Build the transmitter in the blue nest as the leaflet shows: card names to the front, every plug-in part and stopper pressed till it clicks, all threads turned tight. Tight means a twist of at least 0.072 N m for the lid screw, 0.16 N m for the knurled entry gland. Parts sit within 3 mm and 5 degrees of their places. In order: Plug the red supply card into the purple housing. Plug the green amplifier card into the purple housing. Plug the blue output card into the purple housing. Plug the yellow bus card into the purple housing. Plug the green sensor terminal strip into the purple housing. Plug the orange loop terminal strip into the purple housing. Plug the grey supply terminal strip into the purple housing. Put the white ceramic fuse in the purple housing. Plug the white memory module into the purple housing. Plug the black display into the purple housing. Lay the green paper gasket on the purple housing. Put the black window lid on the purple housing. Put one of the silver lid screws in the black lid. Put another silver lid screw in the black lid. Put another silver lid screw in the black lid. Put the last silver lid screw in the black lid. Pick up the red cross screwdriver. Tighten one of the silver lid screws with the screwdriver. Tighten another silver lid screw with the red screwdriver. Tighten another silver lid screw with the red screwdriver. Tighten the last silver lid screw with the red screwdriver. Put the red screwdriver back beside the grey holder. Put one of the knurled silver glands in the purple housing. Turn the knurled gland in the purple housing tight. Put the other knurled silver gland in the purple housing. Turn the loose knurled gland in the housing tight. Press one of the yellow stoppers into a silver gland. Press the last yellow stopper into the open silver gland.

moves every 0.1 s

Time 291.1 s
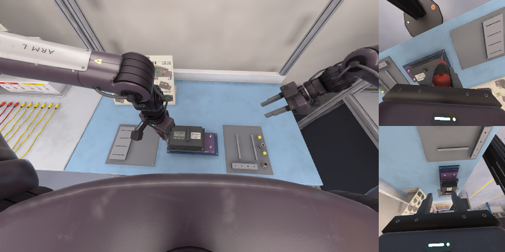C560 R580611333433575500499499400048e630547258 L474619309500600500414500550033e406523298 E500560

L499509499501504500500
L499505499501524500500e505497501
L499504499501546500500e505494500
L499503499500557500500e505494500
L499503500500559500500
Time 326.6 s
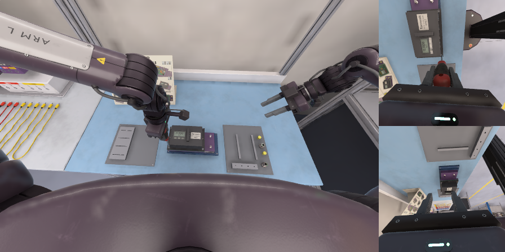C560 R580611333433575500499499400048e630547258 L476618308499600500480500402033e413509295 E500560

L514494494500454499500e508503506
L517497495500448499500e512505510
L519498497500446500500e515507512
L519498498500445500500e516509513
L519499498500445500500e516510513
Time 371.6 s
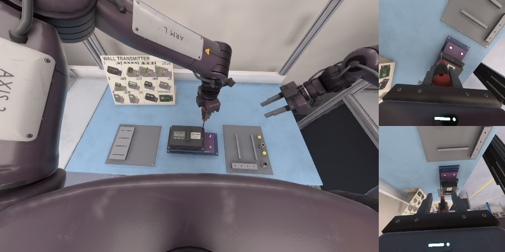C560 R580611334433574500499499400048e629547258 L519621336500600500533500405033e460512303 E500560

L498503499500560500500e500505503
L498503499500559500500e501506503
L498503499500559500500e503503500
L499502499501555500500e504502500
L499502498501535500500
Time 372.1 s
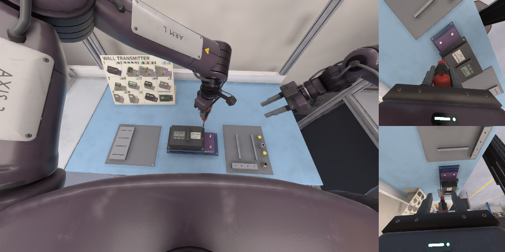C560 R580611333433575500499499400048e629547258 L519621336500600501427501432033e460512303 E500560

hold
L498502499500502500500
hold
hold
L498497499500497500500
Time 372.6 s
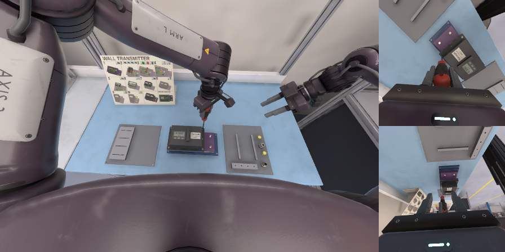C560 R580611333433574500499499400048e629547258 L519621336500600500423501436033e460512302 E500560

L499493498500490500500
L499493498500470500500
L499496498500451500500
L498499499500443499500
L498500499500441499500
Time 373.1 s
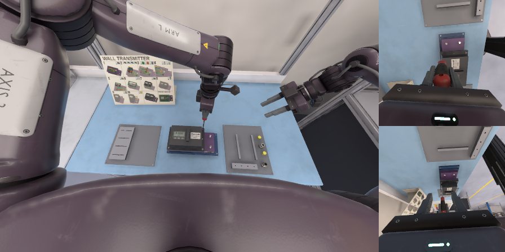C560 R580611333433574500499499400048e629547258 L519619335501600501489501401033e456516305 E500560

L499499499500441500500
L499499498500441500500
L499499498500442500500
L499499498500442500500
L499499498500441499500e500511504
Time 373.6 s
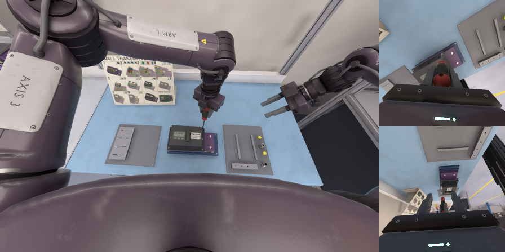C560 R580611333433574500499499400048e629547257 L519619335500600500578500438033e452525310 E500560

L499500499500441499500e501506502
L499499499500441500500e503502500
L499499498500441500500e504502500
L499499499500442500500e503501500
L499499499500442499500e504498499
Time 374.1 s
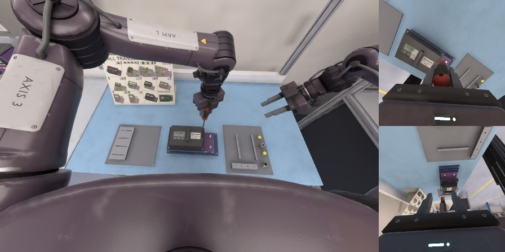C560 R580611333433574500499499400048e629547257 L519619335500600501585500553033e452527310 E500560

L499499499500441499500e503501500
L499499499500441500500e503502500
L499500499500441500500e504501500
L499499499500441500500e503501500
L499499499500441499500e502502500
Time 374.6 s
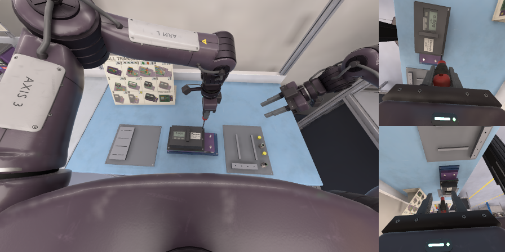C560 R580611333433574500499499400048e629547257 L519619335500600501489499599033e452526310 E500560

L498499499500441499500e502501500
L498499499499441499500e501503501
L498500498499446499500
L498503498500469500500
L499506499500498500500
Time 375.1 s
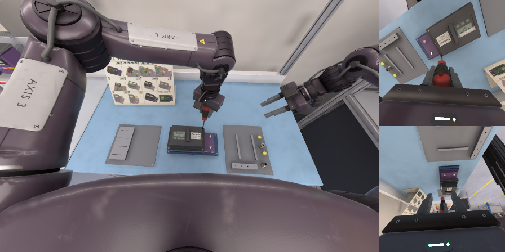C560 R580611333433575500499499400048e629547257 L519620335500600500420500560033e451529311 E500560

L499504499500528500500
L499501498501548500500
L499501498501557500500
L499500498501559501500
L499500498501559501500e511485493
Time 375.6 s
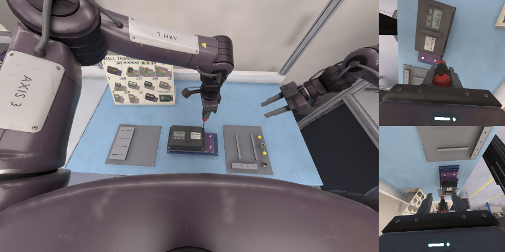C560 R580611333433575500499499400048e629547258 L519621335501600501501499600033e453525310 E500560

L499500499501559501500
L499500499500559501500e511484491
L498500499501559500500
L498500498501559500500
L499500498501558501500e514485489
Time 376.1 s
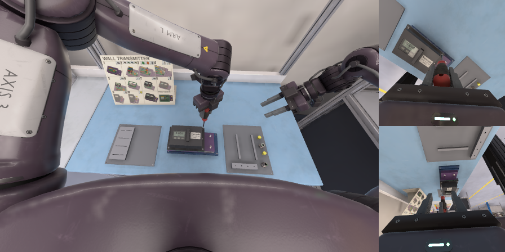C560 R580611333433575500499499400048e629547258 L519621335501600500591499542033e457516305 E500560

L499500499501559501500
L498500499501559500500e508495495
L498500499501558500500e503501500
L498500499500558500500e503502501
L498500499500559500500e504502500
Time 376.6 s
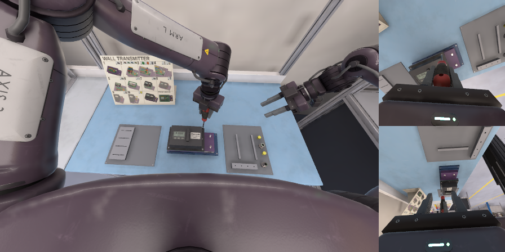C560 R580611333433574500499499400048e629547258 L519621335501600500578500437033e460511302 E500560

L499500499501559500500e503504501
L499500499501559501500e502505502
L499500499500559501500e503504502
L498500500500559500500e503502501
L498500499500559500500e502502501
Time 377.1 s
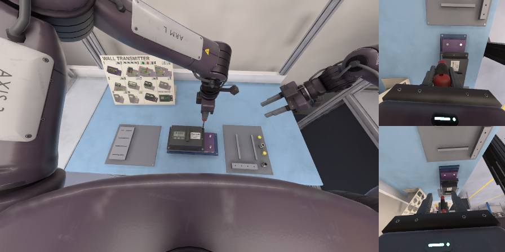C560 R580611333433574500499499400048e629547258 L519621335500600500477500403033e460511302 E500560

L498500499500559500500e502503501
L499500499500555500500e504502500
L499500499500534500500
hold
hold
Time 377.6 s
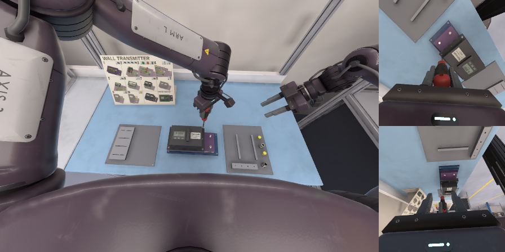C560 R580611333433574500499499400048e629547258 L519621335500600500423501436033e460511302 E500560

L499500499500500500500
hold
hold
L498496498500496500500
L498493498500490500500
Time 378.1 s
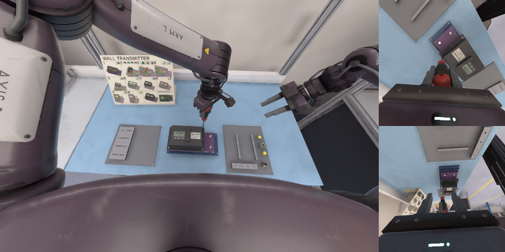C560 R580611333433574500499499400048e629547258 L519620335500600500426500433033e460511301 E500560

L499494499500471500500
L499497499500451500500
L499499498500443499500
L499499498500442499500
L499499499500442500500
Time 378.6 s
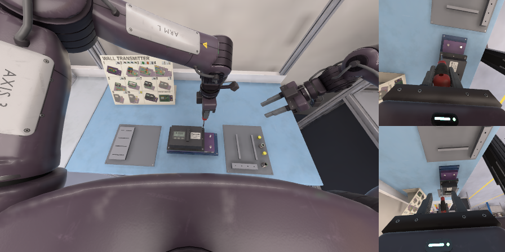C560 R580611333433575500499499400048e629547257 L519619335501600500511500401033e455517306 E500560

L499499499500441500500
L499499498500441500500
L499499498500441500500
L499500498500441500500
L499500498500441500500e501509503
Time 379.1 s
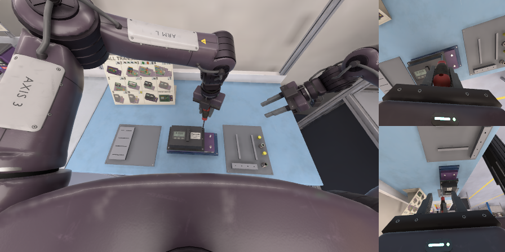C560 R580611333433575500499499400048e629547257 L519620335500600500595500468033e452527310 E500560

L499499499500441499500e504498499
L499499499500442499500e503500500
L499499498500441500500e503502500
L499499499500441500500e504499499
L499499499500442500500e504499499
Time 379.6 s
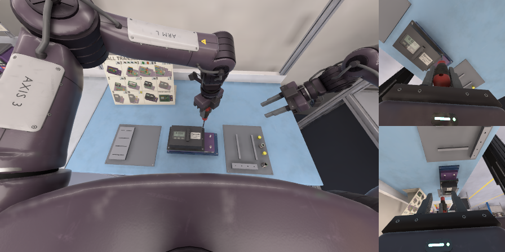C560 R580611333433574500499499400048e629547257 L519620335500600501571499571033e452526310 E500560

L499499499500442500500e503501500
L499499499500441499500e503503501
L499499499500441499500e502503501
L498499499500441500500e503499499
L498499499500441500500e504499499
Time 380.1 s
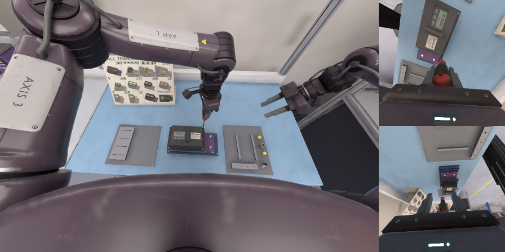C560 R580611333433575500499499400048e629547257 L519620335500600501478499598033e452526310 E500560

L499499499500441499500e502504501
L499500499500446499500
L498503499500469500500
L498506498499498500500
L499504498500527500500
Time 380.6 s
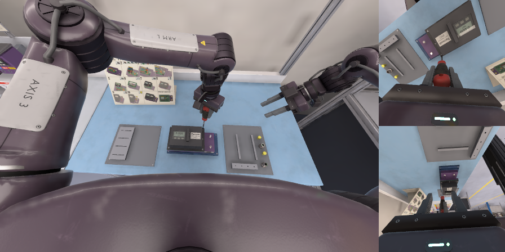C560 R580611333433575500499499400048e629547257 L519621335500600500425500566033e452530311 E500560

L499501498501548500500
L499500498501558500500
L499500499500559500500e509485494
L499500499500559501500
L499500498501559501500
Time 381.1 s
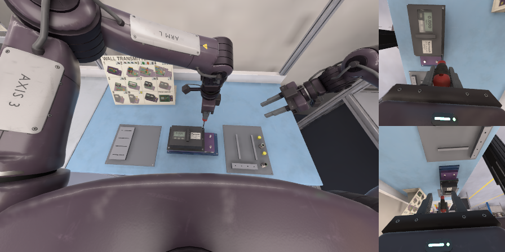C560 R580611333433574500499499400048e629547258 L520622335500600500523500597033e454523309 E500560

L499500498501559500500e510485491
L498500498501559500500
L498500498501559500500
L499500499501558501500e514485489
L499500499500558501500e513490492
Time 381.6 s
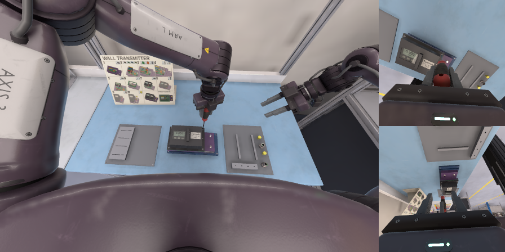C560 R580610333433575500499499400048e629547258 L519621335500600500598500521033e459513304 E500560

L499500499501559501500e507497497
L498500499501559500500e503501500
L498500499500559500500e503500499
L498500499500559500500e503500499
L498500499500558500500e502502501
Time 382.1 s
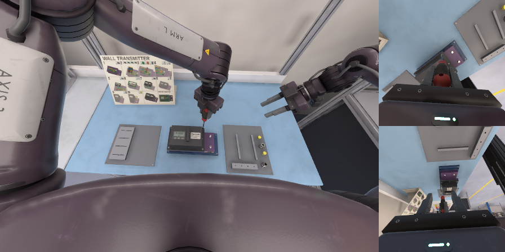C560 R580611333433575500499499400048e629547258 L519621335500600501561500421033e460511302 E500560

L498500499500559500500e501504502
L499500499500559500500e503503501
L499500499500559500500e503503501
L499500499500559500500e503503501
L499500499500559500500e503503501
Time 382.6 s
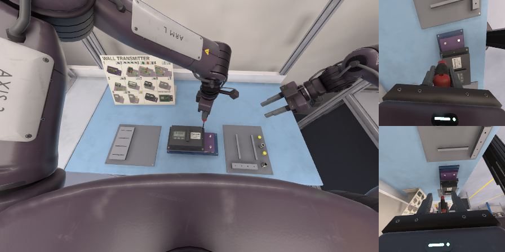C560 R580611333433575500499499400048e629547258 L519621335500600500456501410033e460511302 E500560

L499500499500555500500e504502500
L499500499500534500500
L499500499500512500500
hold
hold
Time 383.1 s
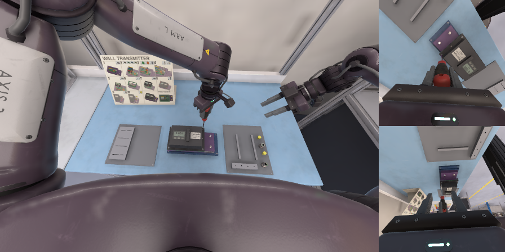C560 R580611333433574500499499400048e629547258 L519621336500600500423500436033e461511302 E500560

L498496498500496500500
L498493498500489500500
L499494499500470500500
L499497499500452499500
L499499499500443499500
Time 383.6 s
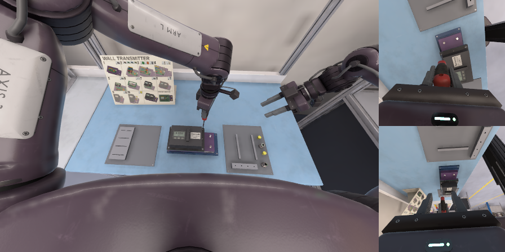C560 R580611333433574500499499400048e629547258 L519620335501600500467501406033e458513304 E500560

L499499498500441500500
L499499498500442500500
L499499499500442500500
L499499498500441500500
L499499498500441500500
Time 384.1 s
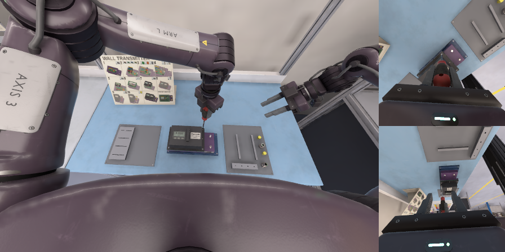C560 R580611333433574500499499400048e629547257 L519619335500600500571500429033e453523309 E500560

L499499498500441499500
L499500498500441499500e500508503
L498500499500441500500e504501500
L499499499500442500500e505501500
L500499499500441500500e504500499
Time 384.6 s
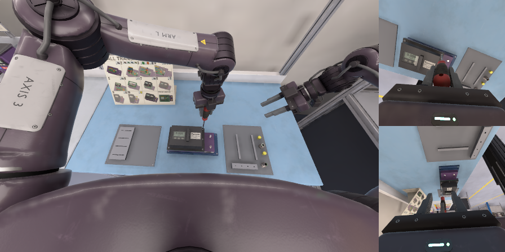C560 R580611333433575500499499400048e629547257 L519620335500600500598500522033e452527311 E500560

L499499499500441500500e504501500
L499499499500441500500e502502500
L498499499500441499500e503500500
L498499499500441499500e503498499
L499498499500441500500e503501500
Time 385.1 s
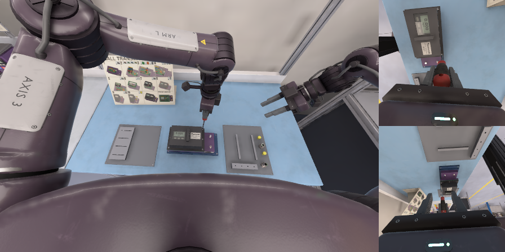C560 R580611333433575500499499400048e629547257 L519620335500600501511499599033e452526310 E500560

L499499498500441500500e504502500
L499499499500441499500e502501500
L498499499500441499500e502501500
L498500499499446499500
L498503499500469500500
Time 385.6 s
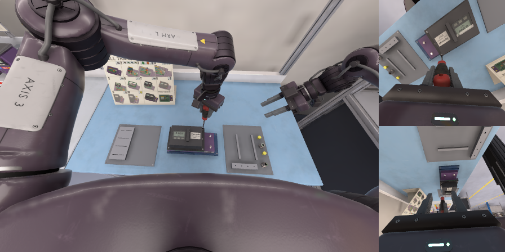C560 R580611333433574500499499400048e629547258 L519620335500600501424500565033e451528311 E500560

L499506499500498500500
L500504498500528500500e507493497
L499501498500549500500
L499500498501557500500
L499500498501558500500
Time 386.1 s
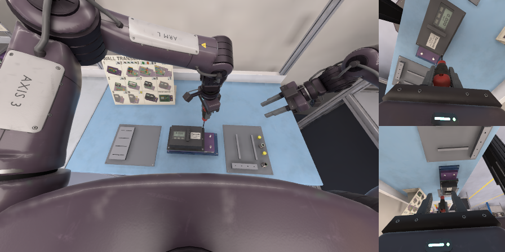C560 R580611333433574500499499400048e629547258 L519621335501600500479500598033e453524310 E500560

L499500498501559501500
L499500498501559501500
L498500499500559501500
L498500499500559500500e512485491
L498500498501559500500
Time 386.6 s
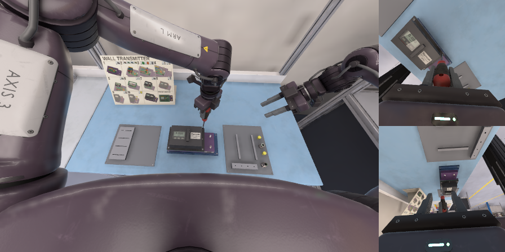C560 R580611333433574500499499400048e629547258 L519622335501600500579499561033e457516306 E500560

L499500498501559501500
L499500499501559501500
L498500499501558500500e506497497
L498500499501558500500e500504502
L498500499500559500500e501506503
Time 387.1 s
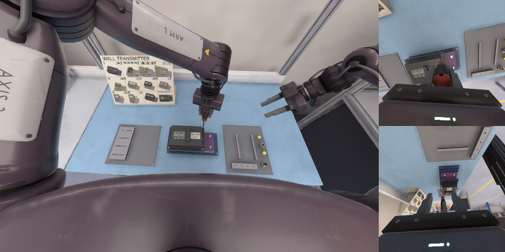C560 R580611333433574500499499400048e629547258 L519621335500600501590500456033e460512302 E500560

L498500500500559500500e503502500
L498500499500559500500e503502501
L499500499501558500500e502504502
L499500499501559500500e503503501
L499500499500559500500e503504501
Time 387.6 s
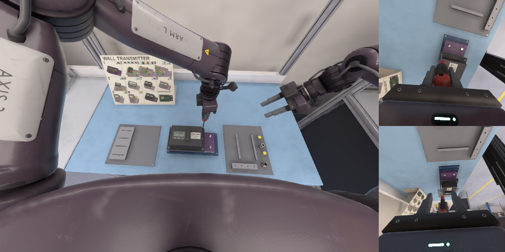C560 R580611333433575500499499400048e629547258 L519621335500600501498501400033e460511302 E500560

L499500499500558500500e503502500
L499500499500558500500e504501500
L499500499500555500500e502503502
L499500499500534500500
L499500499500512500500
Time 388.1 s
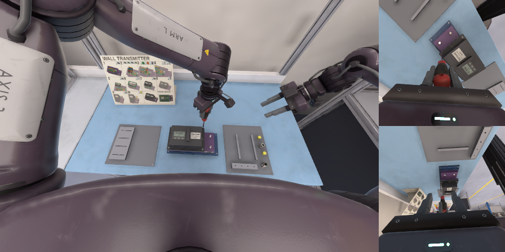C560 R580611333433574500499499400048e629547258 L519622335500600501423501436033e460511302 E500560

hold
hold
L499496499500496500500
L499493499500489500500
L499494499500470499500
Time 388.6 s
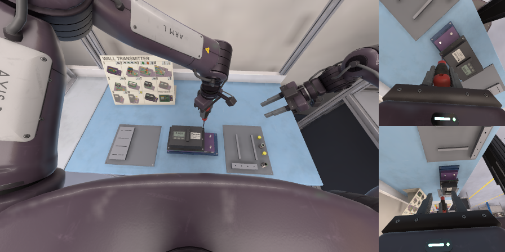C560 R580611333433574500499499400048e629547258 L519620335500600501432501427033e460511302 E500560

L498497498500451499500
L498498498500443500500
L499499499500442500500
L499500499500441499500
L499499499500441499500
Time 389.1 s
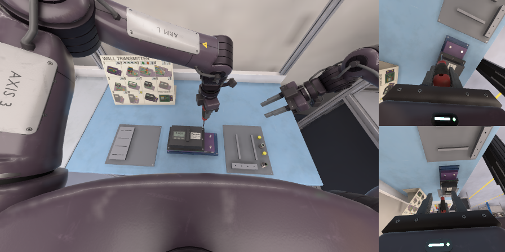C560 R580611333433574500499499400048e629547258 L519620335501600501534501406033e454519307 E500560

L499499498500441500500
L499499498500441500500
L499499498500441500500
L499499498500442499500e501509503
L499499499500442499500e503499499
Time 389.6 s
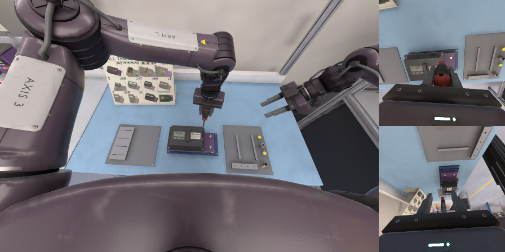C560 R580611333433575500499499400048e629547257 L519620335500600501599500489033e452527311 E500560

L499499499500441499500e504498499
L499499498500441500500e504501500
L499499499500441500500e504501500
L499500499500441499500e503502500
L499499499500441499500e503501500
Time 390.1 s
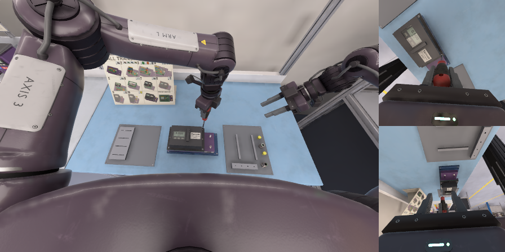C560 R580611333433574500499499400048e629547257 L519620335500600501553499585033e452527311 E500560

L498499499499442499500e504498499
L498499499499441500500e503502500
L499499499500441500500e503502500
L499499499500441500500e503501500
L498499499500441499500e502503501
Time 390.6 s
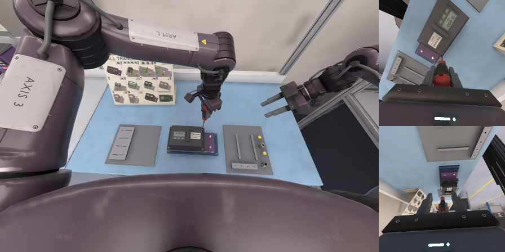C560 R580611333433574500499499400048e629547257 L519620335500600500447500585033e452527310 E500560

L499500498500446499500
L498503498500469500500
L499506499500498500500
L499504499500528500500
L499501498500549500500
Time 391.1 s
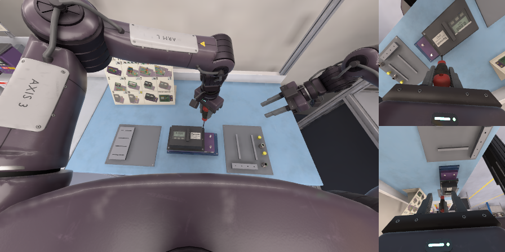C560 R580611333433575500499499400048e629547257 L519622335501600500439500579033e452529311 E500560

L499500498501557500500
L499500498501559500500
L499500498500559501500e511485493
L499500498501559501500
L499500498501559500500e511483491
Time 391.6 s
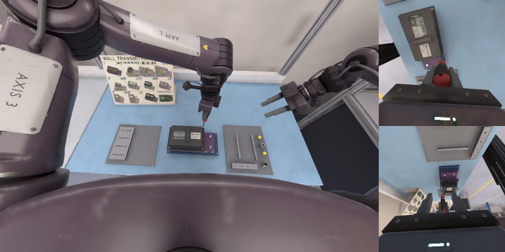C560 R580611333433574500499499400048e629547258 L519622335500600501544499590033e455521308 E500560

L498500499500559500500
L498500499500559501500
L499500498501559501500
L498500498501559500500
L498500499501558500500e509494494
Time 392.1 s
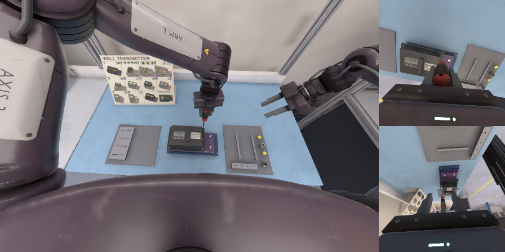C560 R580611333433574500499499400048e629547258 L519622335501600500600499510033e459512303 E500560

L498500499501558501500e505502500
L499500499501559501500e504503501
L498500500500559500500e504501500
L498500500500559500500e503502500
L498500499500558500500e502503501
